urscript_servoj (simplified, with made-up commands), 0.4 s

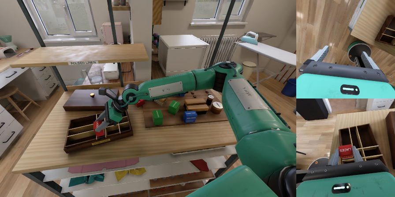R joints 92 36 -101 111 -76 32 -21, 538 36 107, 6 76 -64, 100 -8 0, 42. L joints 139 68 -123 103 109 -98 32, 513 439 267, 0 0 -100, 0 -100 0, 110. Torso joints 619. Base. Head -23 39. Camera 134 -31 541, 71 -30 -63, -38 -92 0
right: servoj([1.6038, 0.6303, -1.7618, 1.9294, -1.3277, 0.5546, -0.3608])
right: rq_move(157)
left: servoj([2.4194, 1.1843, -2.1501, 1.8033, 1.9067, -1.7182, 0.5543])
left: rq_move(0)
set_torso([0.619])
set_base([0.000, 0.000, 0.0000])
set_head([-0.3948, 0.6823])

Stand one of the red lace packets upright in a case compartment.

right: servoj([1.5825, 0.6317, -1.7643, 1.9223, -1.3342, 0.5412, -0.3778])
right: rq_move(179)
set_base([0.000, 0.000, -0.0002])
